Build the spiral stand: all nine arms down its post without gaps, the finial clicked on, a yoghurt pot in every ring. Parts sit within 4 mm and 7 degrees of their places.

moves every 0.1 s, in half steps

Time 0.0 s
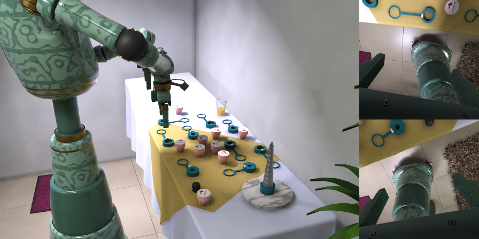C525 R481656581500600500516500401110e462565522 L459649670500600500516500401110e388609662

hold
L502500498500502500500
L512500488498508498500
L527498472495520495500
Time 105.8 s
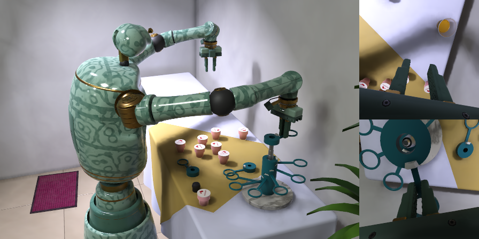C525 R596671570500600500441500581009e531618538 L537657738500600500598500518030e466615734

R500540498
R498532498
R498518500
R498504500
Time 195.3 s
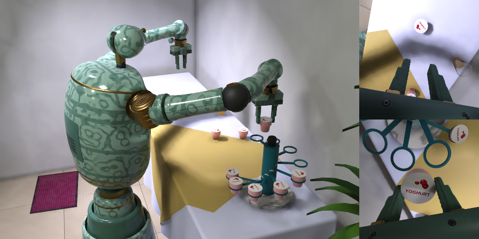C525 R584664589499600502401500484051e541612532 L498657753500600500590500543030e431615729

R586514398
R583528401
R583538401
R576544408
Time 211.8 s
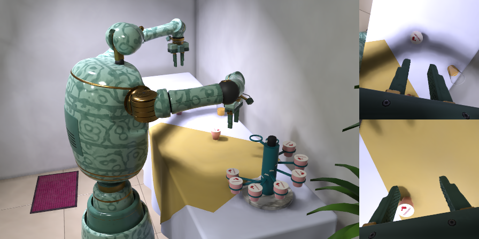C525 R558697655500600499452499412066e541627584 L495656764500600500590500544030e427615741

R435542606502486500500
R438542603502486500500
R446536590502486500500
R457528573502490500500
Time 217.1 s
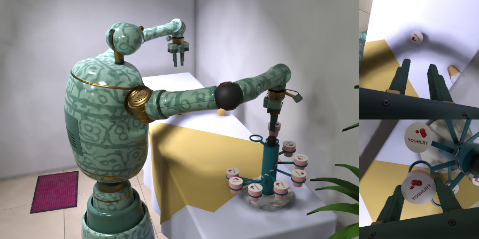C525 R589667586500600500465500406050e536613536 L495656764500600500590500544030e427615741

R496508499
R491520498
R491534496
R493540497
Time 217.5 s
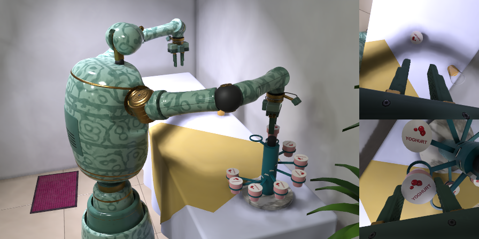C525 R588671585500600500465500406050e536614535 L495656764500600500590500544030e427615741

R496540499
R496534501
R498524500
R498514498
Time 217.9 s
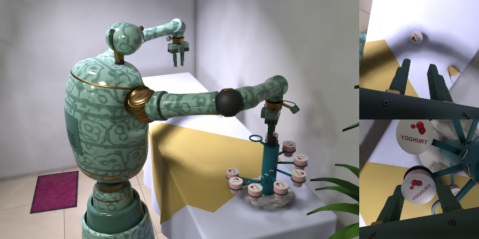C525 R588679585500600500465500406050e536618534 L495657764500600500590500544030e427615741

hold
R498500500
hold
hold
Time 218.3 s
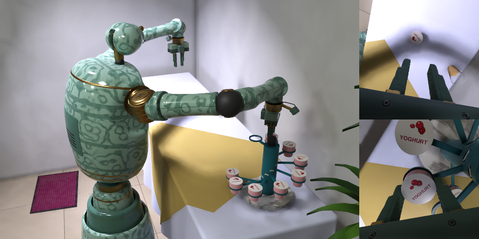C525 R588680585500600500465500406050e536618534 L495656764500600500590500544030e427615741

R500500500500500500516 L498512498
R500498498 L498528498500500500536
R498488498 L498552498
R498474498 L500572498500502500500
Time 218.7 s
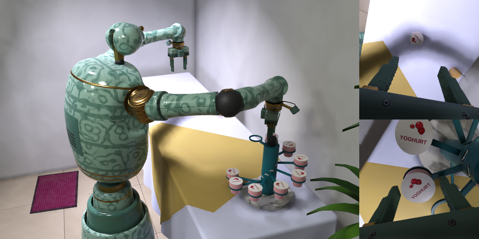C525 R587678585500600500465500406066e536618534 L495665764500600500590500544066e426618742

R495454497 L497598496
R490440492 L497616494500502500500
R480432481 L497624494
R468430471 L497622496502502500500
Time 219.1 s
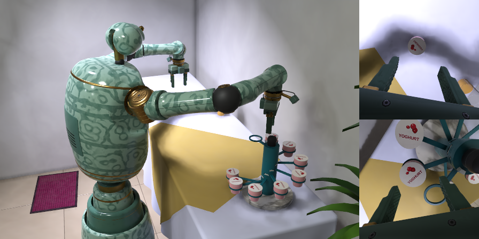C525 R585666582501600500465500406066e534613532 L495690763500600500591501542066e425630743

R455438458 L497606496
R443450446 L497588494500502500500
R433466435 L499560496500502498500
R430480434 L500536498
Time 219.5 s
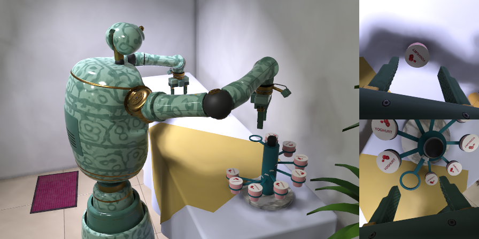C525 R572656571501600500465501406066e526612519 L494707762500600500591500541066e426639743

R441488448 L500516498
R461496465
R480498481
R493500493
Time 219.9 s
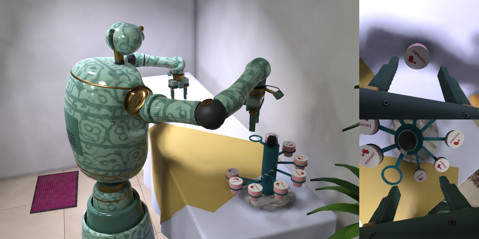C525 R565655565501600500465501406066e520617510 L494708762500600500591500541066e425640743

hold
L498498500
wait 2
L499516494
L498534490
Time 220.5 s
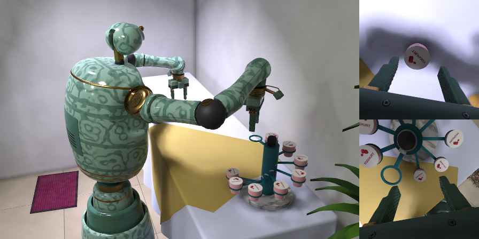C525 R565656565500600500465500406066e520617511 L494709762500600500591500541066e425640743

L498550490
L499556494500500500497
L499546496
L498526498500500500497
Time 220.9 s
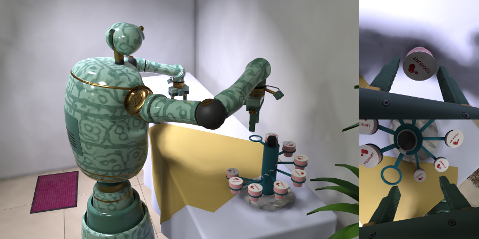C525 R565656565500600500465500406066e520617511 L494720760500600500591500541063e427646742

L498510500
L500502500500500500497
hold
L500498498500500500497
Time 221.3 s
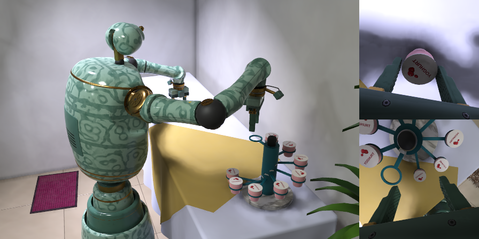C525 R565656565500600500465500406066e520617511 L494721760500600500591500541057e427646741

hold
L498500500500500500497
L498500500
L500500500500500500497
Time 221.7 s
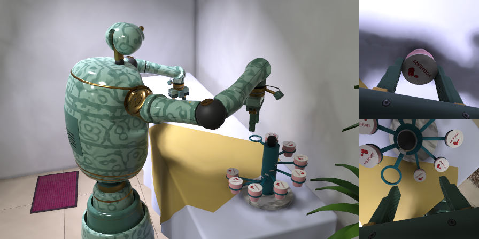C525 R565656565500600500465500406066e520617511 L494721760500600500591500541051e427646741

L500498500
hold
hold
L501482496
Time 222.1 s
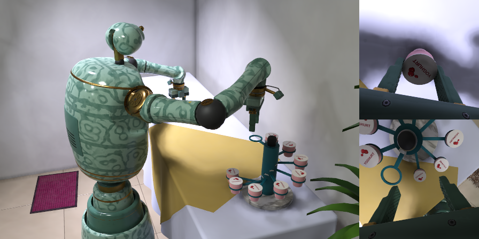C525 R565656565500600500465500406066e520617511 L494721760500600500591500541050e427646741

L504464491
L516438479
L528416466
L542402451e524448497
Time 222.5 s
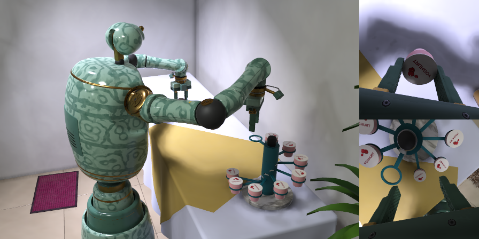C525 R565656565500600500465500406066e520617511 L498707755500600500591500541050e428641742

L550396440
L555394435
L555396435
L555396435
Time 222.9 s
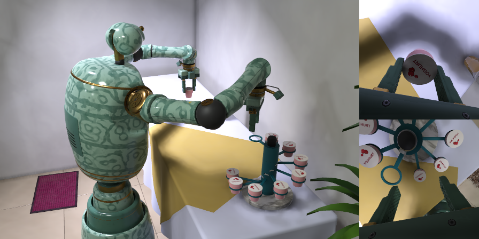C525 R565656565500600500465500406066e520617511 L510685741500600500591500541050e436629739

L553398435
L549404438
L545414447
L533436461
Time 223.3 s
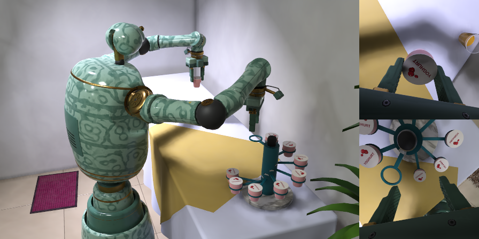C525 R565656565500600500465500406066e520617511 L520665729500600500591500541050e447618731

L519460474
L508482488
hold
L500498500
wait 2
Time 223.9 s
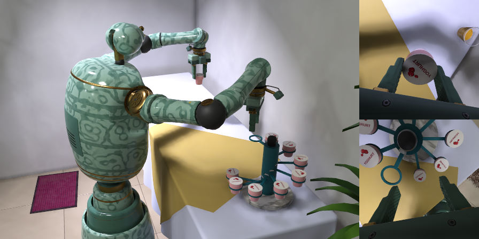C525 R565656565500600500465500406066e520617511 L522662727500600500591500541050e450615728

B499496496
B497490489
B495483482
B493476475
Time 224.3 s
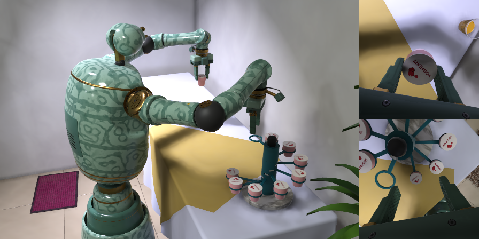C525 R565655557500600500462500407066e519617504 L526662720500600500592500538050e454615724

B491469468
B490463461
B488459457
B486455453
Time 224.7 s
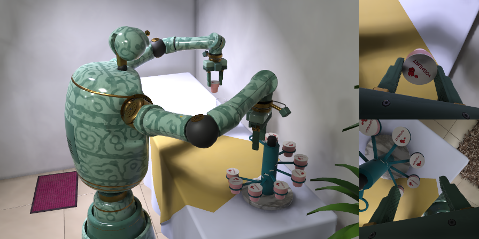C525 R563656526500600500452500412066e510617478 L542662692500600500596500528050e471615703

B485453450
B485451447
B485450447
B485450448
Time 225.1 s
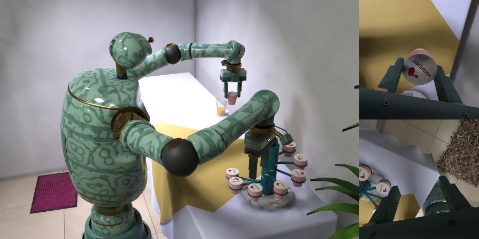C525 R553656483500600500439500420066e494617444 L559662650500600500599500513050e490615673

B485451449
B486454451
B487458455
B489463460
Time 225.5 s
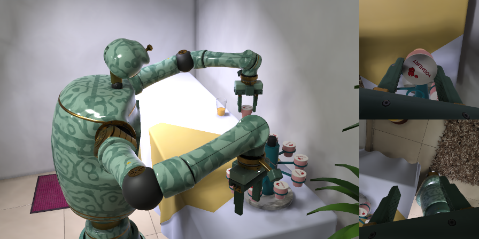C525 R536655446500600500428500431066e473617416 L567661610500600500600500498050e504615642

L508506499 B491460469
B494461481
B494474477
B495485479
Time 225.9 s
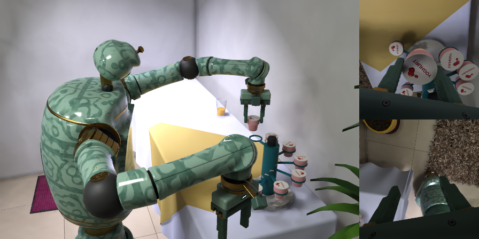C525 R527657420499600500423500437066e462619397 L570662582499600501599501490050e512615612

L505498515
hold
R519504503 L522508498
L520504490
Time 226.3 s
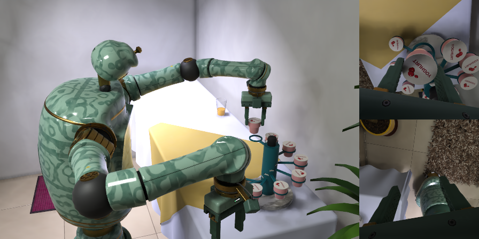C525 R524655420500600499422500438066e460619396 L570662582500600500599500489050e513616609

L513498495
R507498505
hold
L516504499
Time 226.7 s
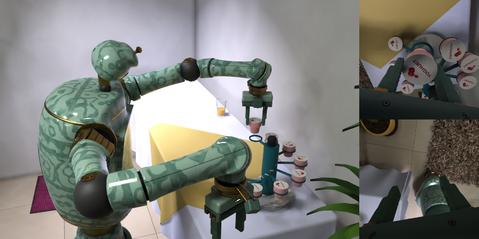C525 R524655420500600499422500438066e460618396 L570661582500600500599500489050e513616609

hold
hold
hold
R505504495500500500500 L515516495
